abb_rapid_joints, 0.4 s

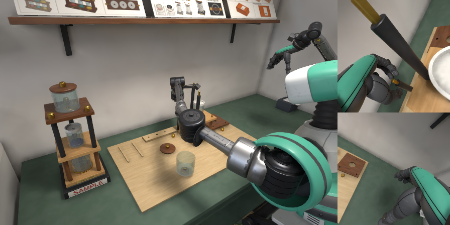R joints 134 72 -68 106 -92 110 -139, 438 -340 414, 0 0 -100, 98 -18 0, 96, tips 15 -12 123, 21 106 124, 4 106 125, -13 107 122, -28 104 102. L joints 103 17 -77 47 87 -59 -9, 740 55 174, 6 -4 -100, -78 62 -7, 30, tips 15 -25 124, 24 -69 125, 7 -69 125, -10 -40 66, -21 -39 60. Torso joints 169. Base. Camera -79 665 660, 74 -48 -46, -54 -84 2
T_ROB_R: MoveAbsJ [133.9,71.6,-68.1,106.2,-92.4,110.4,-138.8], vmax, fine, tool0;
T_ROB_R: g_MoveTo 96.0;
T_ROB_R: Set_thumb [15.0,-12.0,123.1];
T_ROB_R: Set_index [21.1,105.6,124.2];
T_ROB_R: Set_middle [4.0,106.3,125.3];
T_ROB_R: Set_ring [-12.5,106.7,121.6];
T_ROB_R: Set_little [-28.1,104.4,102.2];
T_ROB_L: MoveAbsJ [103.1,16.6,-76.6,47.5,87.2,-59.4,-9.4], vmax, fine, tool0;
T_ROB_L: g_MoveTo 29.6;
T_ROB_L: Set_thumb [15.0,-24.5,124.5];
T_ROB_L: Set_index [24.0,-69.3,125.5];
T_ROB_L: Set_middle [6.6,-68.9,125.3];
T_ROB_L: Set_ring [-9.9,-40.4,66.4];
T_ROB_L: Set_little [-21.0,-38.8,59.7];
Set_torso [169.2];
Set_base [0.0,0.0,0.0];

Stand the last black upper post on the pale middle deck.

T_ROB_R: Set_thumb [14.9,-12.0,123.1];
T_ROB_L: MoveAbsJ [100.7,17.3,-76.7,48.7,86.1,-57.3,-9.1], vmax, fine, tool0;
T_ROB_L: g_MoveTo 29.8;
T_ROB_L: Set_thumb [15.1,-24.3,124.5];
T_ROB_L: Set_index [24.0,-69.4,125.5];
T_ROB_L: Set_ring [-10.0,-40.7,65.7];
T_ROB_L: Set_little [-20.8,-38.7,59.7];
